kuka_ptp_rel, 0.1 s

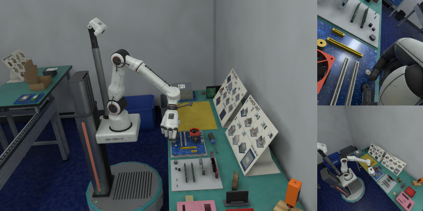R joints 19 8 122 -67 66 95, 458 -285 22, -1 -4 -100, -19 -98 4, 8, tips 24 46 155, 25 88 157, 9 61 105, -14 57 93, -31 55 83. Torso joints 429. Base. Camera 493 -1769 1048, -7 89 -46, 100 3 -9

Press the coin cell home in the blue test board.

GRIP(6.6)
SET_index({index_x 0.0, index_y -1.7, index_z 0.2})
